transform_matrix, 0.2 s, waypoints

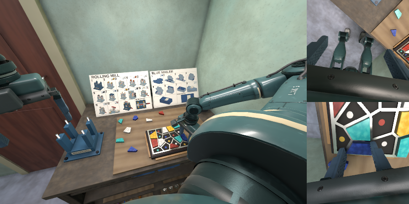R 245 -416 60, 0 0 -100, 99 -17 0, 47. L 414 44 336, 0 0 -100, 0 -100 0, 110. Base. Head -41 35. Camera 96 -57 533, 62 -54 -57, -66 -75 0
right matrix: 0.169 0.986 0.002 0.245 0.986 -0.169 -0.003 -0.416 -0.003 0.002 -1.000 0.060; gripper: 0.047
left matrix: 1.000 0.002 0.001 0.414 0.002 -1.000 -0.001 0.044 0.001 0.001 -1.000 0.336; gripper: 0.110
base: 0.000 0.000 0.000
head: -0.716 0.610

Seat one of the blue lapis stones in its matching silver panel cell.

right matrix: 0.169 0.986 0.001 0.245 0.986 -0.169 -0.001 -0.416 -0.001 0.001 -1.000 0.060; gripper: 0.037
left matrix: 1.000 0.002 0.001 0.414 0.002 -1.000 0.000 0.044 0.001 0.000 -1.000 0.336
